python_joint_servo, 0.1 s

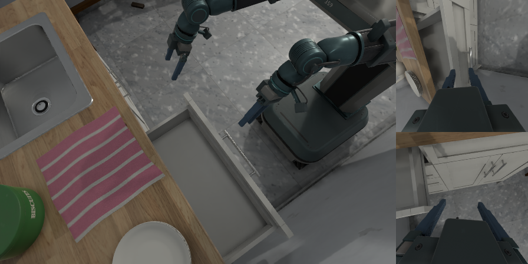R joints 16 88 88 0 -61 0, 714 -363 897, 46 -14 -88, -28 -96 0, 80. L joints -25 53 27 -18 -56 -60, 632 -35 918, 61 0 -79, -79 0 -61, 32. Torso joints 617. Camera 846 120 1546, -11 -32 -94, -83 55 -9
right.servo_j([0.282, 0.088, 0.088, -0.003, -1.069, 0.002])
right.gripper.move(0.080)
left.servo_j([-0.438, 0.053, 0.027, -0.315, -0.982, -1.039])
left.gripper.move(0.032)
torso.move(0.617)

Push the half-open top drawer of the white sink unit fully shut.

right.servo_j([0.280, 0.086, 0.086, -0.004, -1.051, 0.004])
left.servo_j([-0.440, 0.051, 0.026, -0.329, -0.967, -1.030])
torso.move(0.589)
